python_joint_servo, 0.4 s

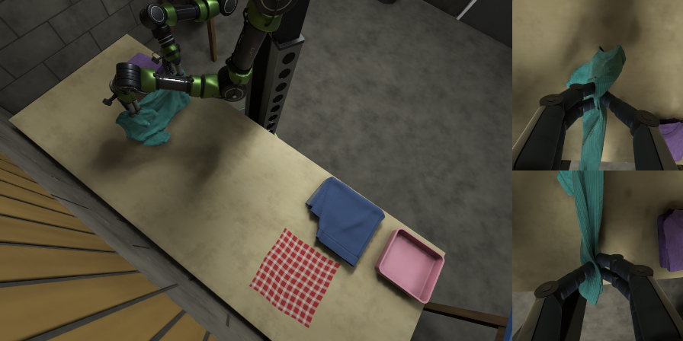R joints -17 -16 125 42 -103 91, 341 -61 211, 14 7 -99, 43 -91 0, 1, tips 0 -11 145, 12 6 147, -12 8 147. L joints -17 10 99 24 -74 130, 561 42 210, 15 7 -99, 43 -90 0, 2, tips 0 11 145, 12 -9 147, -12 -7 146. Torso joints 762. Base. Camera 436 755 1113, -23 -28 -93, -89 45 8
right.servo_j([-0.303, -0.276, 2.187, 0.735, -1.792, 1.589])
right.gripper.move(0.001)
right.move_thumb(0.000, -0.011, 0.145)
right.move_index(0.012, 0.006, 0.147)
right.move_middle(-0.012, 0.008, 0.147)
left.servo_j([-0.304, 0.166, 1.721, 0.414, -1.300, 2.270])
left.gripper.move(0.002)
left.move_thumb(0.000, 0.011, 0.145)
left.move_index(0.012, -0.009, 0.147)
left.move_middle(-0.012, -0.007, 0.146)
torso.move(0.762)
base.move(0.000, 0.000, 0.000)

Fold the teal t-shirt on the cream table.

right.servo_j([-0.228, -0.253, 2.128, 0.741, -1.838, 1.532])
right.gripper.move(0.000)
right.move_thumb(0.000, 0.012, 0.133)
right.move_index(0.012, -0.013, 0.137)
right.move_middle(-0.012, -0.009, 0.138)
left.servo_j([-0.332, 0.209, 1.627, 0.419, -1.257, 2.283])
left.gripper.move(0.000)
left.move_thumb(0.000, -0.014, 0.132)
left.move_index(0.012, 0.012, 0.137)
left.move_middle(-0.012, 0.011, 0.137)
